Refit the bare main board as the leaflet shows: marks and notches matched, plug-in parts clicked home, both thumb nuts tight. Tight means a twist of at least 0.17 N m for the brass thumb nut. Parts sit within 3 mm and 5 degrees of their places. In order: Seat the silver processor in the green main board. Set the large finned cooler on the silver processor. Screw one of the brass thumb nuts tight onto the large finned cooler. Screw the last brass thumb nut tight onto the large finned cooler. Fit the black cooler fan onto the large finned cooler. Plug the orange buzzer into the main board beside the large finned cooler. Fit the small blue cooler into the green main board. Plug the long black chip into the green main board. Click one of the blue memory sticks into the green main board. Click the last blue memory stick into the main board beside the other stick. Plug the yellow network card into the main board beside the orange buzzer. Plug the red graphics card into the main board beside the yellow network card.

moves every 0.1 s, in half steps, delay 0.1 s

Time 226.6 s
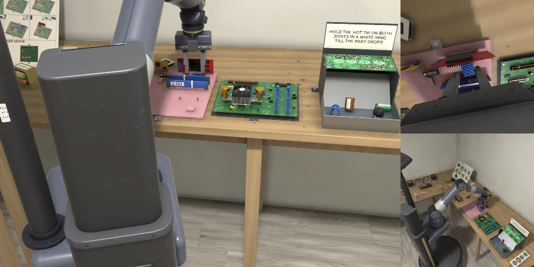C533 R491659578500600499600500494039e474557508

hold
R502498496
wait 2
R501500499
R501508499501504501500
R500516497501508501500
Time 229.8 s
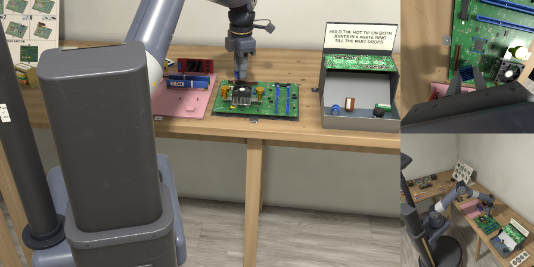C533 R531653557499600499513499401029e494553495

R544522474500544497500
R521522487500524497500
R506518495500508500500
R500510500
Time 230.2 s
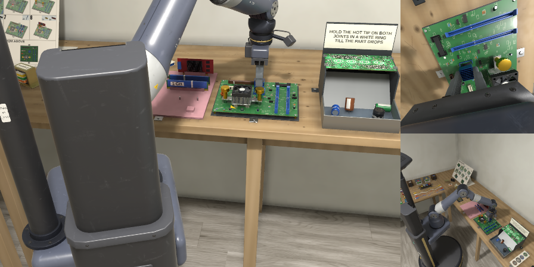C533 R540658552500600499483499401029e498555495

hold
hold
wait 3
R497498500
hold
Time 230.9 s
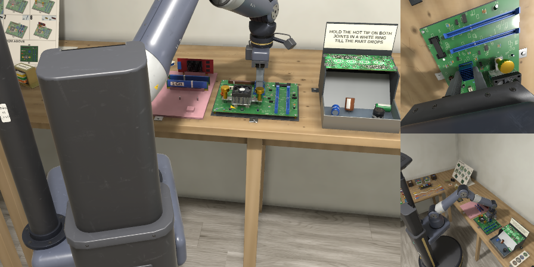C533 R540659552500600499483499401029e498555495

hold
hold
R499502499
R499506499
R499510499
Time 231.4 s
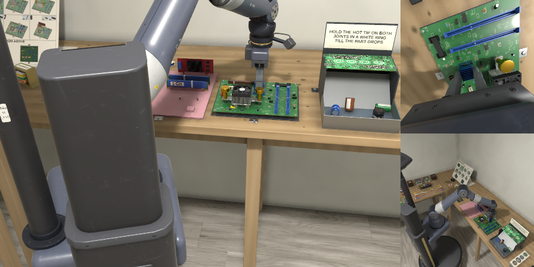C533 R540659553500600499484499401029e498556495

R499512499
R499518499
R499522499
R499526499
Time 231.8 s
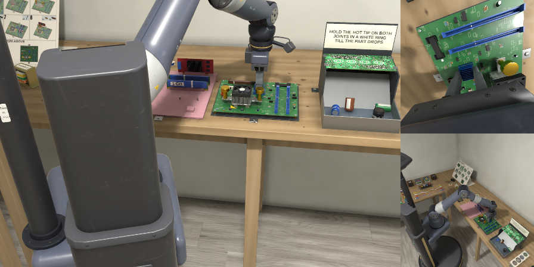C533 R540662553500600499484499401029e499557496

R499534499
R499536499
R497532500
R497522500
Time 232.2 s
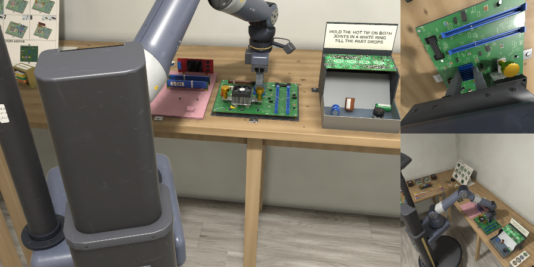C533 R540662552500600500484500401029e499557496

R497510500
R497500500
R497494500
R497492500
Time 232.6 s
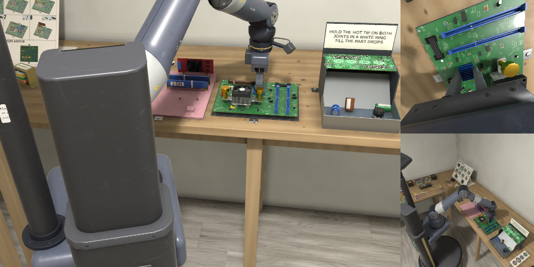C533 R540662552500600500483500401029e499557495

hold
hold
R499498499500500500500
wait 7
R499498499500500500510
R499496499500500500508
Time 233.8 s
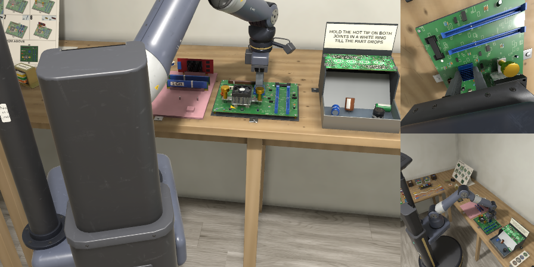C533 R540662552500600500483500401029e499556495

R497494500
hold
R499494499
R499486499
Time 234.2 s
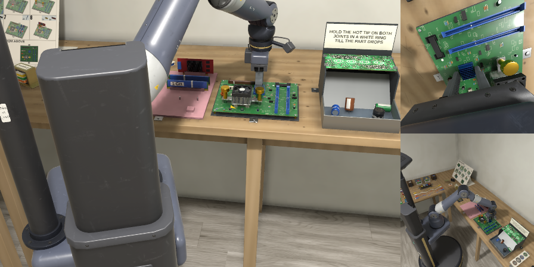C533 R540661553500600500483500401037e498556495

R496472501
R481450506
R461438513
R429450529
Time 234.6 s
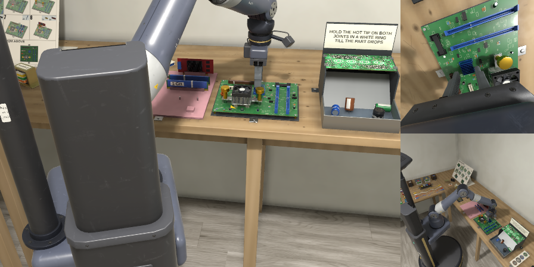C533 R537654554500600500484500401037e494551493

R400472541499500501484
R387488548
R384496548500500500500
R384498548
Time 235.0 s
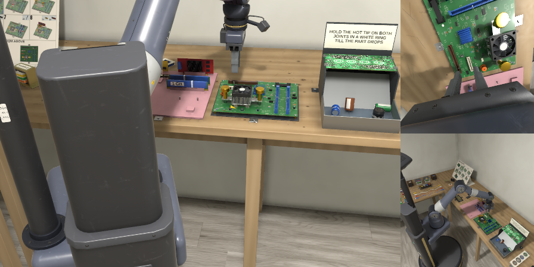C533 R516648563500600499483499401022e483549497

R384498548
R387500548
R384500548
R385498549
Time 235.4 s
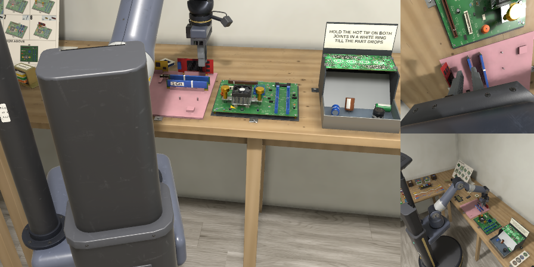C533 R491648574500600499483499401021e471550502

R394502544
R415510534
R442522522
R471542513
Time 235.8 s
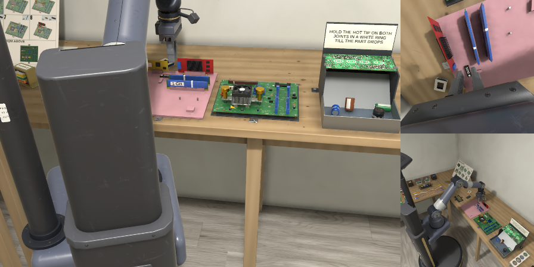C533 R470650582501600499483499401021e462554508

R491554502
R499544499
R500524497
hold
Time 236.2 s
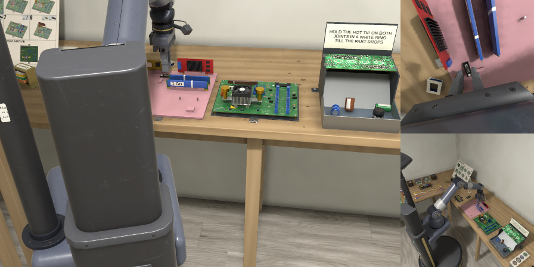C533 R467660584500600499483499401021e462558511

R501502499
hold
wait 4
R503498497
hold
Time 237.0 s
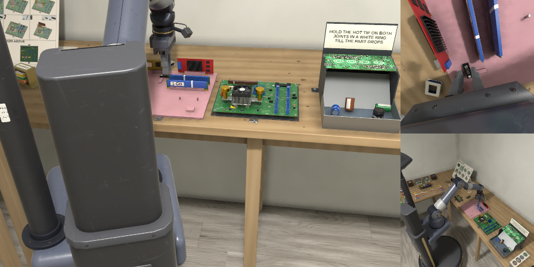C533 R468660583500600499483499401021e462559511

hold
hold
R499504499
R499510499
R500516497
